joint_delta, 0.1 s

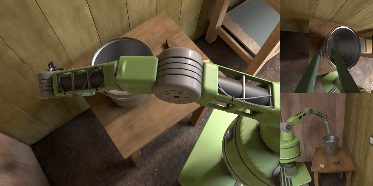R joints -23 60 56 -26 73 47, 771 148 1030, 5 -44 -90, -26 -87 41, 45. Torso joints 96. Camera 336 409 1997, 24 -31 -92, -86 -51 -5

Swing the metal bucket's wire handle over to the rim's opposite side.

R507504530494466510500
